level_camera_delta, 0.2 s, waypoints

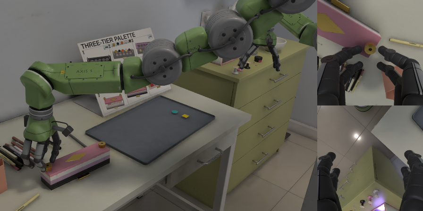R 442 491 1424, 0 100 0, -100 0 -2, 126, tips 18 -74 147, 18 74 147, -18 74 147, -18 -74 147. L -289 618 862, -6 100 2, -29 0 -96, 29, tips 18 22 147, 18 -23 146, -18 -22 147, -18 22 147. Base. Camera 695, 3 44 90, 100 -6 0

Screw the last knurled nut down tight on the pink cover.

R500500500500500500500 L500501491500441500499t500500500i500500500m500500500r500499500 B500500500
